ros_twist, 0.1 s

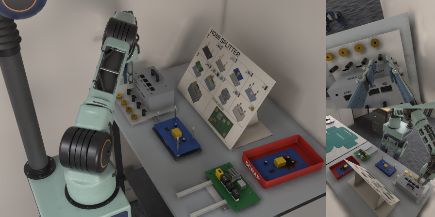R 370 565 927, 0 0 -100, 1 100 0, 28. Base. Camera -137 -770 1970, 34 69 -64, 89 -45 0

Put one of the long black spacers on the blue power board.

twist: {linear: {x: 0.000, y: 0.000, z: 0.000}, angular: {x: 0.00, y: 0.00, z: 0.00}}
gripper: {position: 0.028}
cmd_vel: {linear: {x: 0.000, y: 0.000}, angular: {z: 0.00}}
